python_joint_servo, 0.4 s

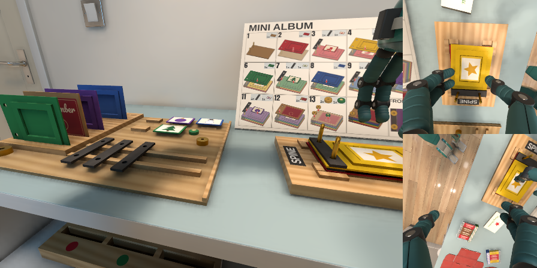R joints 103 73 -62 116 105 -98 28, 422 -194 1030, 0 0 -100, 75 66 0, 114, tips 0 -66 145, 12 65 147, -12 65 147. L joints 107 25 -69 72 89 -92 84, 525 -57 948, 3 -4 -100, -96 -26 -2, 55, tips 0 37 145, 12 -36 147, -12 -36 147. Torso joints 441. Base. Head 30 21. Camera 185 46 1019, 81 47 -36, 50 -87 0
right.servo_j([1.799, 1.269, -1.079, 2.028, 1.840, -1.709, 0.486])
right.gripper.move(0.114)
right.move_thumb(0.000, -0.066, 0.145)
right.move_index(0.012, 0.065, 0.147)
right.move_middle(-0.012, 0.065, 0.147)
left.servo_j([1.875, 0.436, -1.211, 1.250, 1.552, -1.599, 1.473])
left.gripper.move(0.055)
left.move_thumb(0.000, 0.037, 0.145)
left.move_index(0.012, -0.036, 0.147)
left.move_middle(-0.012, -0.036, 0.147)
torso.move(0.441)
base.move(0.000, 0.000, 0.000)
head.move(0.523, 0.365)

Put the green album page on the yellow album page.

right.servo_j([1.802, 1.269, -1.078, 2.028, 1.840, -1.710, 0.488])
right.move_thumb(0.000, -0.066, 0.146)
right.move_index(0.012, 0.066, 0.147)
left.servo_j([1.897, 0.577, -1.181, 1.421, 1.615, -1.655, 1.522])
left.gripper.move(0.028)
left.move_thumb(0.000, 0.023, 0.145)
left.move_index(0.012, -0.024, 0.147)
left.move_middle(-0.012, -0.023, 0.147)
head.move(0.524, 0.364)
